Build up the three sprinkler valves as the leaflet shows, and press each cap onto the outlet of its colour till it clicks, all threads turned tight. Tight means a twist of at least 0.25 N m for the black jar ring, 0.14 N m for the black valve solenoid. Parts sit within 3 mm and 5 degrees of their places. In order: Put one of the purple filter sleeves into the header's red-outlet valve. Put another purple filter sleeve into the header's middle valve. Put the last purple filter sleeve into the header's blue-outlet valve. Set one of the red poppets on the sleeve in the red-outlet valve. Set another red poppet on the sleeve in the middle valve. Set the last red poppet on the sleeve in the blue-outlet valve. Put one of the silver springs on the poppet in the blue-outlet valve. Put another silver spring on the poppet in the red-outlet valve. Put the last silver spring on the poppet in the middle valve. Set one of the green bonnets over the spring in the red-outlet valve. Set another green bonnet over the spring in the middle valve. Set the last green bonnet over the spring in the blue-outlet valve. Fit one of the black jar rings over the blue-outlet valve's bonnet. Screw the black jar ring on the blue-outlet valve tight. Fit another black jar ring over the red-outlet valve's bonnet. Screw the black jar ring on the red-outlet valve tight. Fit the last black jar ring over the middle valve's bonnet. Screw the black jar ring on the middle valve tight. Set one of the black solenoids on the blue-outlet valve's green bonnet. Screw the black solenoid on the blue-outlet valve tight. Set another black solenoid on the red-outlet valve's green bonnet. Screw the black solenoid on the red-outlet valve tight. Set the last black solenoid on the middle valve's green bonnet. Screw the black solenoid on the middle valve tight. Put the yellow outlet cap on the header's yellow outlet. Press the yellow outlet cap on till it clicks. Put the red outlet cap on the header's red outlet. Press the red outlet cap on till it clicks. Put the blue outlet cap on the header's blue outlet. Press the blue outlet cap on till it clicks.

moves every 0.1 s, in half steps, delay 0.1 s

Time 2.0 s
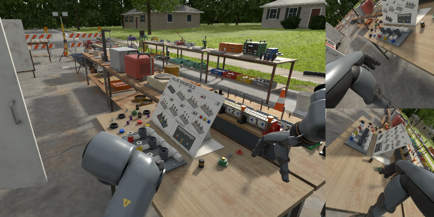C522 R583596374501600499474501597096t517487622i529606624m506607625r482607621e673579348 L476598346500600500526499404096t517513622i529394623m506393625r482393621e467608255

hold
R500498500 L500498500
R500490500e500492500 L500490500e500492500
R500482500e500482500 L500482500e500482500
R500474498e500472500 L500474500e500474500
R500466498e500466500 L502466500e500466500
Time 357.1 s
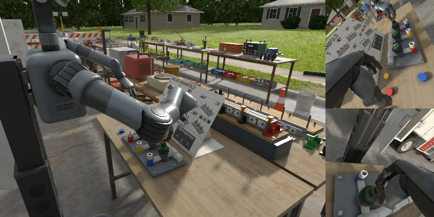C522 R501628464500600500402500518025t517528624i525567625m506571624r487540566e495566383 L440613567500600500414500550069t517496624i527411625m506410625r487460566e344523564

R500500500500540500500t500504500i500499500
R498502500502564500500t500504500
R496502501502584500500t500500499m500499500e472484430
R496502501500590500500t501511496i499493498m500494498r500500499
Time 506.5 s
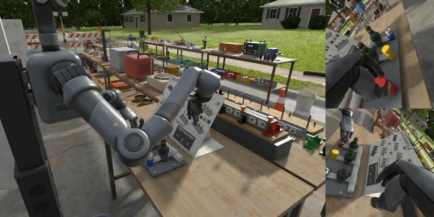C522 R534594449500600500486500599037t516520623i526574624m506574625r487540566e481577368 L451644507501600500413501550027t516476623i525434625m506433625r487458557e343605519

hold
L498504500
hold
hold
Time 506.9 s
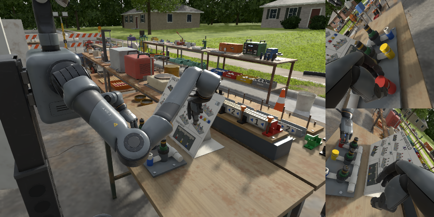C522 R534594449500600500486500599037t516520623i526574624m506574625r487540566e481577368 L451645507501600499414502551026t516476623i525434624m506433625r487458557e343605519

Lt502488498i500505499m500507498r500499500
L498504500500498500500t501496499i500502499m500502499r500499500
Lt500501500i500499500m500499500r500501500
Lt500501500i500499500m500499500r500501500
Lt500502500i500498500m500498500
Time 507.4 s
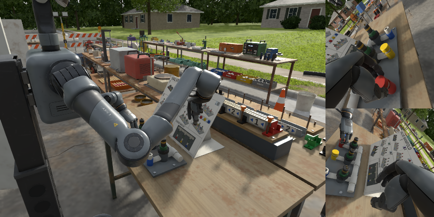C522 R534594449499600500486500599037t516520623i526574624m506574625r487540566e481577368 L451645507502600500414502550029t516478623i525432624m506432625r487458557e343605519

L500502500498498500500t500502500i500498500m500498500
Lt500504500i500496500m500497500
L500496500500498500500t500502500i500497500m500497500
L500486500502500502500i500497500m500497500r500501504
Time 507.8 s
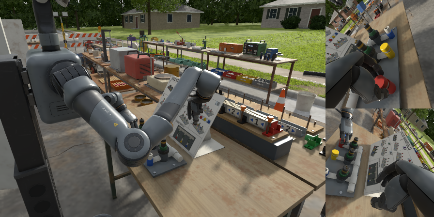C522 R534594449499600500486500599037t516520623i526574624m506574625r487540566e481577368 L451645507501600499413502549036t516481623i526429625m506428625r487458557e343605518

L500476500500504502500t500499500r500501505
L502474500500504502500r500501505
L504476499r500500506
L502484500500500502500r500500505
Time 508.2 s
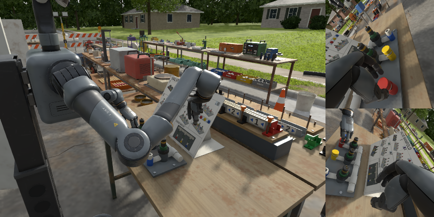C522 R534594449499600500486500599037t516520623i526574624m506574625r487540566e481577368 L451640507500600500414500551037t516480623i526427625m506427625r487460563e345605520

hold
L500500500
hold
Lt500497500i500502500m500504500
Lt500495500i500505500m500506500
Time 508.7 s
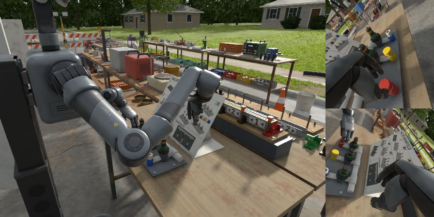C522 R534594449499600500486500599037t516520623i526574624m506574625r487540566e481577368 L451640507499600500414500551036t516479623i526427625m506427625r487459566e345605521

L500502500
Lt500496500i500505500m500506500
L500502500t500496500i500505500m500506500
L500502500t500496500i500505500m500506500
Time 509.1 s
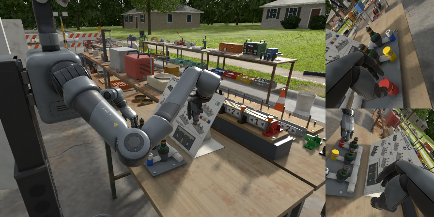C522 R534594449499600500486500599037t516520623i526574624m506574625r487540566e481577368 L451640507499600500414500551023t516474623i525434625m506435625r487459566e345605521

L500502500t500496500i500505500m500506499
L500502500t500496500i500505500m500506499
L500504500t500496500i500505500m500506500
L500506500t500496500i500505500
